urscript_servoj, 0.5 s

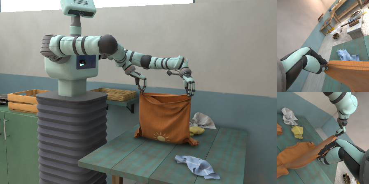R joints 94 21 -88 112 78 -102 139, 383 85 1097, 9 2 -100, 98 18 9, 0, tips 13 36 104, 19 46 105, 3 38 105. L joints 70 32 -52 56 96 -56 -2, 655 84 1097, 12 -12 -99, -69 70 -17, 0, tips 11 -33 104, 18 -40 105, 4 -41 105. Torso joints 386. Base. Camera 943 -1232 1324, -40 90 -16, 91 41 3
servoj([1.6402, 0.3622, -1.5335, 1.9585, 1.3555, -1.7800, 2.4240]) # right
rq_move(255) # right
set_thumb([0.013, 0.036, 0.104]) # right
set_index([0.019, 0.046, 0.105]) # right
set_middle([0.003, 0.038, 0.105]) # right
servoj([1.2131, 0.5580, -0.9064, 0.9815, 1.6813, -0.9791, -0.0390]) # left
rq_move(255) # left
set_thumb([0.011, -0.033, 0.104]) # left
set_index([0.018, -0.040, 0.105]) # left
set_middle([0.004, -0.041, 0.105]) # left
set_torso([0.386])
set_base([0.000, 0.000, 0.0000])

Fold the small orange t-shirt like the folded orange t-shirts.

servoj([1.6330, 0.3780, -1.5400, 1.9725, 1.3563, -1.7801, 2.4257]) # right
set_thumb([0.018, 0.072, 0.080]) # right
set_index([0.016, 0.023, 0.092]) # right
set_middle([0.006, 0.025, 0.096]) # right
servoj([1.2156, 0.5450, -0.9166, 0.9778, 1.6598, -0.9687, -0.0193]) # left
set_thumb([0.019, -0.071, 0.080]) # left
set_index([0.014, -0.014, 0.088]) # left
set_middle([0.004, -0.028, 0.097]) # left
set_base([0.000, 0.000, -0.0002])
